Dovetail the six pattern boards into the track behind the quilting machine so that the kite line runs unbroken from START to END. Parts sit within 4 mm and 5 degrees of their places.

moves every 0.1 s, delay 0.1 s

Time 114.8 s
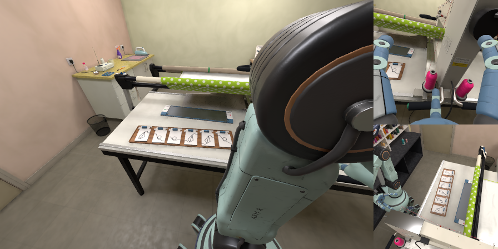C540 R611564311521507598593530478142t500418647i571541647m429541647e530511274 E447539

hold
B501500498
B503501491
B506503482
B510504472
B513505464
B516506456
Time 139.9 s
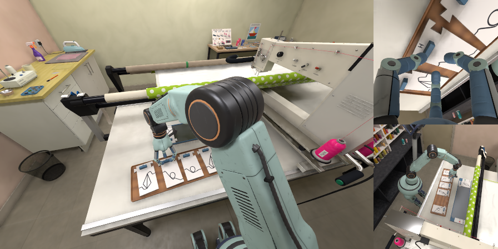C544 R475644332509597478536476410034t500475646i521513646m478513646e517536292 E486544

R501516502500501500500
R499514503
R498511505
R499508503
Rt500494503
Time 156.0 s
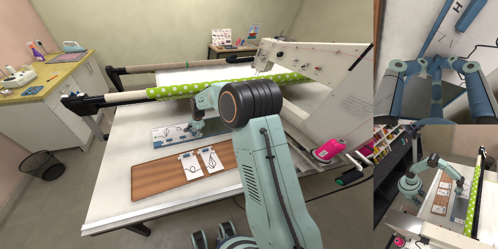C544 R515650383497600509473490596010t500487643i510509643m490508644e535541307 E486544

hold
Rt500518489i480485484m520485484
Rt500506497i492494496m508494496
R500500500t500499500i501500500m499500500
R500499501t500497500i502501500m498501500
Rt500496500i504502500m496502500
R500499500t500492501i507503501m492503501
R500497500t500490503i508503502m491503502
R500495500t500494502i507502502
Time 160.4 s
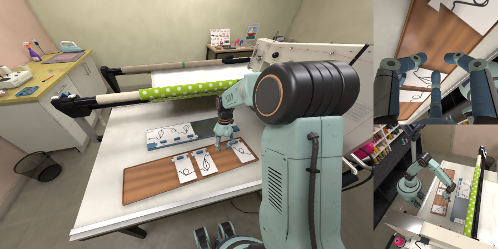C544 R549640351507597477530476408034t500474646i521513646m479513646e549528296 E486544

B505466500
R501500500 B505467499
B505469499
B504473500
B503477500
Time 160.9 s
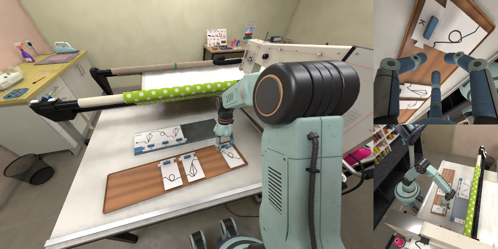C544 R549640351507597477530476408034t500474646i521513646m479513646e548528295 E486544

B502483500
B502489500
hold
hold
hold
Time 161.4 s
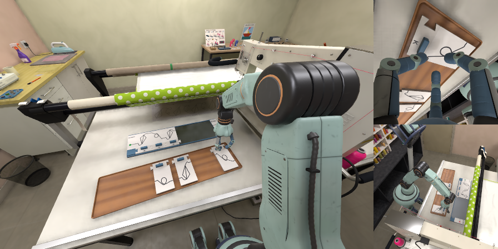C544 R549640351507597477530476408034t500474646i521513646m479513646e547529295 E486544

hold
hold
R501505505
R501511508
R500514508
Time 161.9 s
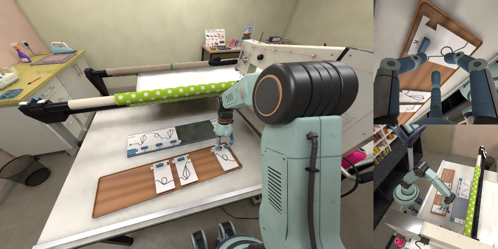C544 R550641352507597477530476408034t500474646i521513646m479513646e548530298 E486544

R500514506
R500515503
R500516502
R499514503
R498511505
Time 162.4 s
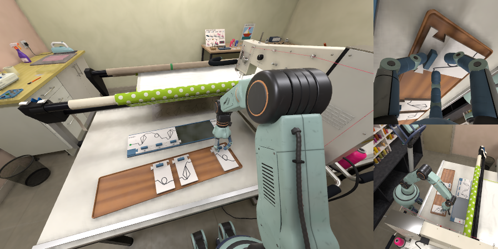C544 R550650355507597477530476408034t500475645i521513646m479513646e547534302 E486544

R499508503t500498502
Rt500494504
R500505499t500491505
Rt500489505
Rt500496505i496497501m504497501
Rt500504504i491494500m509494500
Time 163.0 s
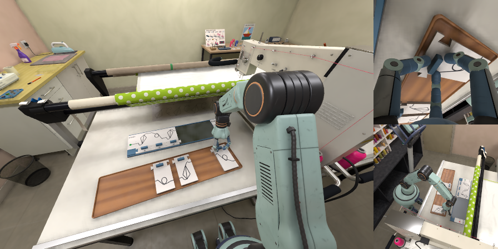C544 R549651357507597478530477407029t500482643i521513647m479513647e547535303 E486544

Rt500505503i490494500m510493500
Rt500500501i493495496m507495496
Rt500507495i479488487m520487487
Rt500517487i468481474m532481474
Rt500520486i466479472m533480473
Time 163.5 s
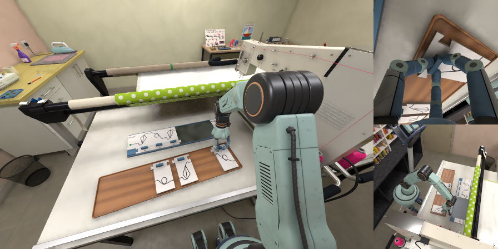C544 R549651356507597478530477407016t500489643i515510645m485510645e547535303 E486544

Rt500521487i467479473m533479473
Rt500520488i469479474
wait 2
R500498499502500501500
R500493499505500502500
R500487500508500502500
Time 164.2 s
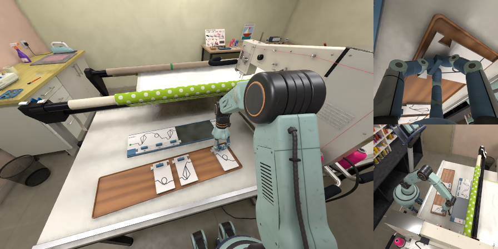C544 R549650356506598482530481407013t500488643i513509644m488509644e548533301 E486544

R499483502510498503500m530481475
R491479504508488503500
R484479506505477503500
R479484508503467503500t500522486i470481475m526481477
R478489508502460502500
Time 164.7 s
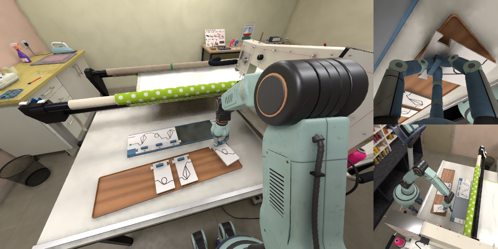C544 R543640359503600496559495420011t500488643i512509644m491509643e547527293 E486544

R477494508501456501500
R477496509500452501500
R477498510500451501500i471481476m525480478
R477500509500451501500
R477500509500451501500
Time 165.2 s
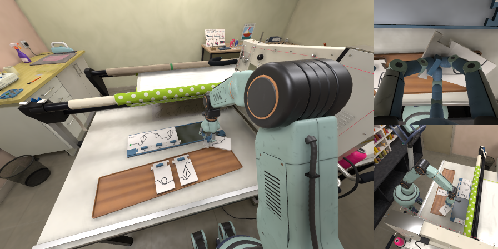C544 R530639364504600500600496496010t500488643i511509644m491509644e542528293 E486544

R477500509500451501500
R477500509500451501500
R478500509500450501500
R478500509500451501500i472480476m524479478
R478500509500451500500
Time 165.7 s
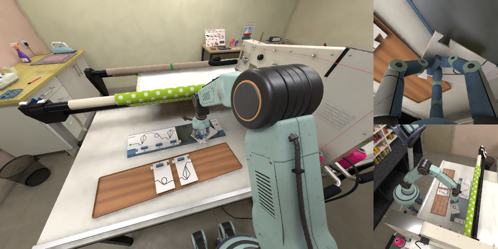C544 R518638369502600502563497578010t500488643i511509644m490509644e537531296 E486544

R478501509500453500500
R479502509500456501500t500522486i471481475m527481476
R480505508500461501500
R483508507500467501500
R485512505500475500500
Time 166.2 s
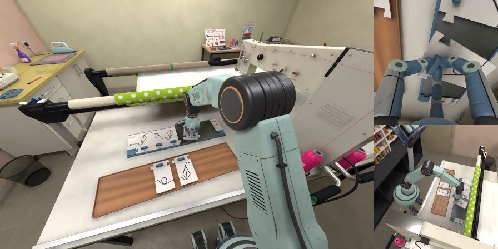C544 R507641373500600503490497599010t500488643i511509644m491509643e533536301 E486544

R487514505501482500500
R492510503501491501500
hold
R500500499500500500500
hold
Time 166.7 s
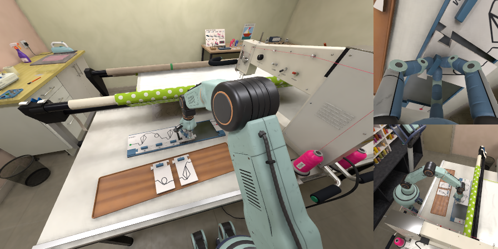C544 R503645374499600503473497596010t500488643i511509644m491509643e530539303 E486544

hold
R498502498500500501500
R495505496
R495507497
R497507500499501500500
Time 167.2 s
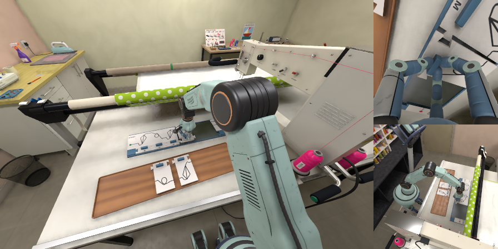C544 R501647373498600503473497596010t500488643i511509644m491509643e530539303 E486544

R498505501
R498503502501500501500
R498503501503500501500
R499504499504500501500
R500505499505500501500
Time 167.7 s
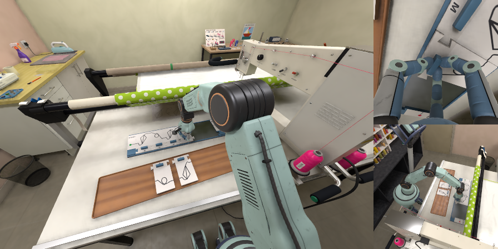C544 R500649374497600505474494596010t500488643i511509644m491509643e529540303 E486544

R501505499504500501500
hold
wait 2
Rt500512494i484489490m514489490
R500500500t500499500i499500500m501500500
Rt500498500i502501500m498501500
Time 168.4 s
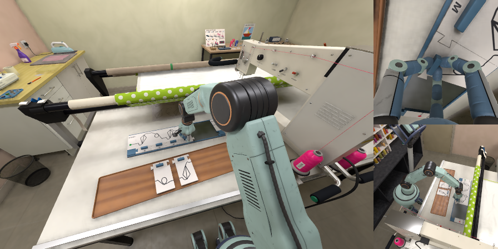C544 R500650374496600509474490596012t500487644i511509644m490509644e530539302 E486544

R500499501t500496500i503502500m497502500
Rt500493501i506502500m493502500
R500498500t500491502i508502501m491502501
R500495500t500493502i507502502m492502502
R500492500
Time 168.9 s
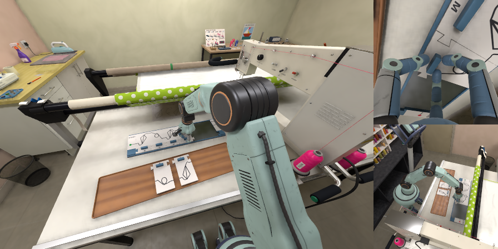C544 R500649374496600509474490596029t500477645i519512645m481512645e530538302 E486544

R500489500t500498501i503501501m497501501
R500485499500499500500m498500501
R499482496500495499500
R499481493499489499500
R498485490498479498500
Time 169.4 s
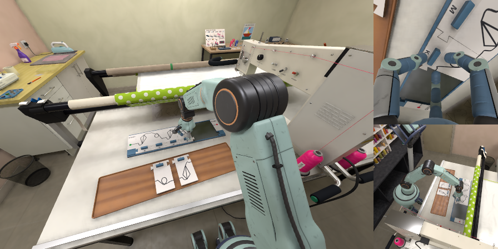C544 R500642372497600509469491595035t500475646i522513646m478513647e531535299 E486544

R498492488498469497500
R498497486497462497500
R498498484496458497500
R497499483496454497500
R497500482495452498500
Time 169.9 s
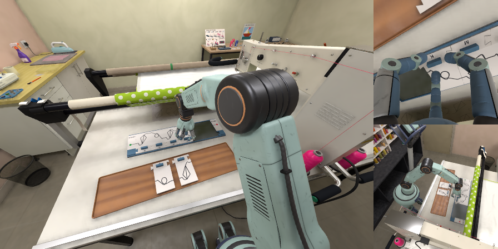C544 R499638364499600502412498548035t500475646i522513646m478513647e531532295 E486544

R498500482494451499500
R498500482495451500500
R497500482495451501500
R497500482494451502500
R498500482493452503500
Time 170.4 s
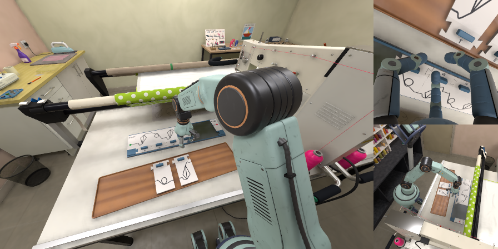C544 R498638354502600492409499458035t500475646i522513646m478513647e530531293 E486544

R498500483493452503500
R497500483493452504500
R497500482493452506500
R498500483492455506500
R498500484493458506500
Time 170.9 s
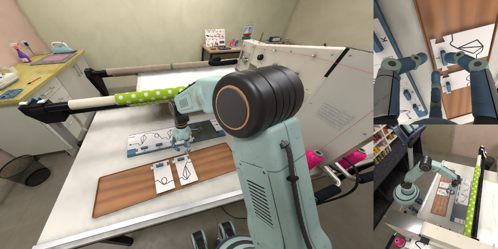C544 R497638344506598483476484404035t500475646i522513646m478513647e529530291 E486544

R497502485494463506500
R497504486494468506500
R496508487495477504500
R495511488497486503500
R497507492499493502500
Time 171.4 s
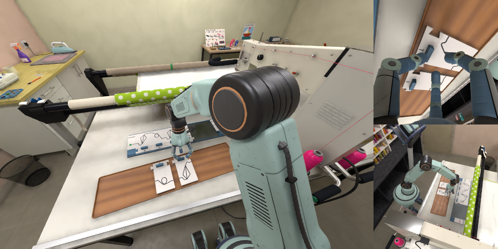C544 R495641336508597477527476407035t500475646i522513646m478513647e527530291 E486544

hold
R500500500
hold
hold
hold
R500507501
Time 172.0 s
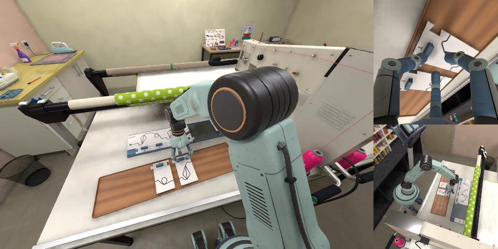C544 R495642335507597477530476408035t500475646i522513646m478513647e527530291 E486544

R499514502500501500500
R499517502
R500516502
R500513503
R499511505
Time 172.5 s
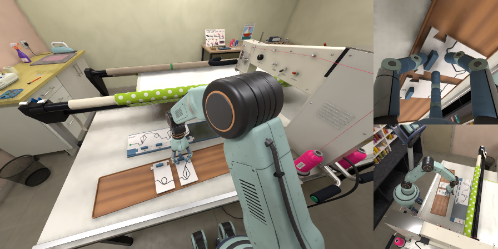C544 R494650337507597477530476408033t500477645i522513646m478513647e525534295 E486544

R499508503
R500506500t500493503
Rt500490505
Rt500488505
Rt500496505i495497500m505497500
Rt500504504i490494500m510494500
Rt500505503i490494500m511494500
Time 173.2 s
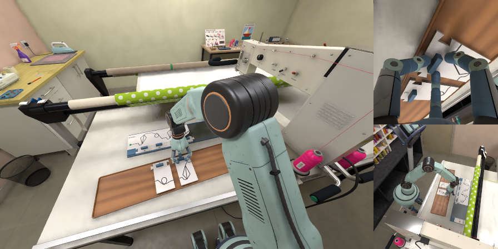C544 R494650338507597478530477407027t500483644i520512647m479512647e524534295 E486544

Rt500500501i494496497m507495497
Rt500507495i481488487m520488487
Rt500517487i469481475m531481474
Rt500520486i467480472m533480471
Rt500521487i468480474m532480473
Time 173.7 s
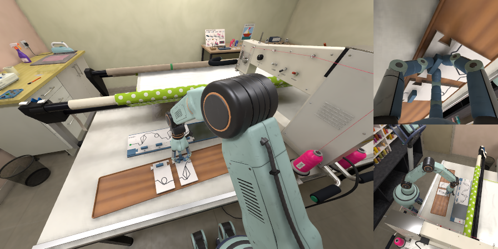C544 R494651338507597478530477407014t500488642i514510645m486510645e524535296 E486544

hold
hold
R500498499502500500500m530480475
R500493499505500501500
R500487500508500503500
R501482502510502503500
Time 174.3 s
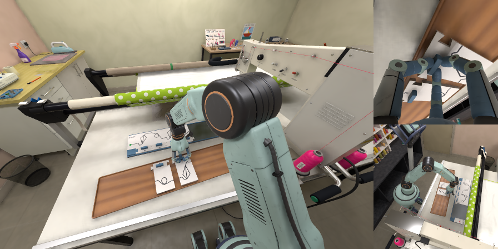C544 R494650337506598483530482406013t500488642i512509644m488509644e526531291 E486544

R506479508508512502500
R511479515506524501500
R514484519504534500500
R514489520503540499500
R514493521502546499500
